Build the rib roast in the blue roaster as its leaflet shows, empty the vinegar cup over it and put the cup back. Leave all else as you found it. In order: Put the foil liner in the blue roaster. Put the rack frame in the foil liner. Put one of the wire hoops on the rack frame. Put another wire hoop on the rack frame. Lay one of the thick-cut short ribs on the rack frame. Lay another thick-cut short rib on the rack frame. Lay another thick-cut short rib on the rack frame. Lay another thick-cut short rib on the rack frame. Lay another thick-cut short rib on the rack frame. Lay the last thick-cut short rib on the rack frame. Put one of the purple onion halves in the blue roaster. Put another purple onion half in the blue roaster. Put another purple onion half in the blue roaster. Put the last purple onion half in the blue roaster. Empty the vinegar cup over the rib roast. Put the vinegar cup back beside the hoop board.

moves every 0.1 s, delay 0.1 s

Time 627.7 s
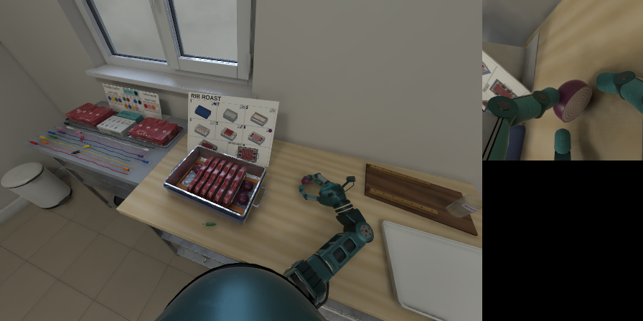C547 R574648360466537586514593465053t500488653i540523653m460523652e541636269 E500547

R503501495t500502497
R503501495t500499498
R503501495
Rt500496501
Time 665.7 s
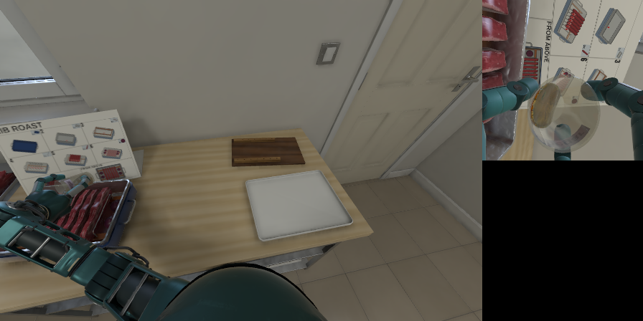C547 R359619336477527593527409533052t500464652i526515651m467519652e434613267 E500547

R498494497513501489500
R498491496513501489500
R498489496513500489500
R497489496514500489500
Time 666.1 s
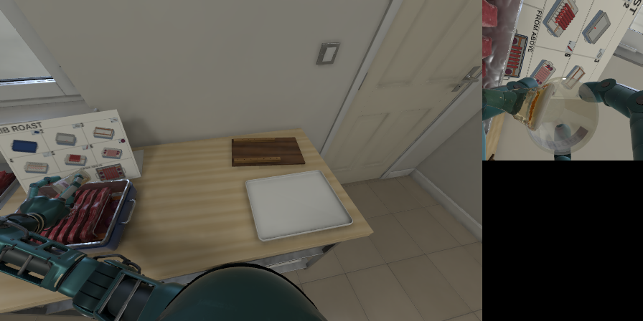C547 R358617335480511597511402513051t500464652i523514650m467519652e432611264 E500547

R497489496514500489500
R497490496513500489500
R497490496513500490500
R497490496514500490500
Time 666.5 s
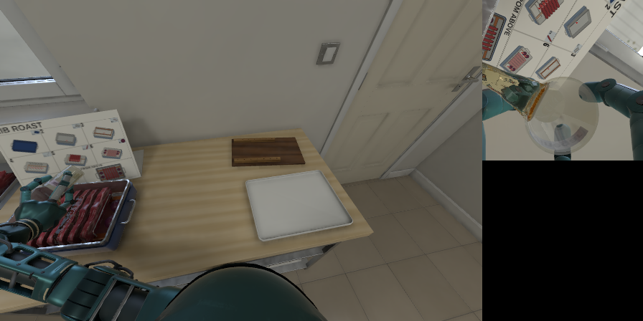C547 R356612334480494598495400493051t500464652i523514650m467519652e430609261 E500547

R497491495514500489500
R496491495513500489500
R497491495512500490500
R498492496510500492500
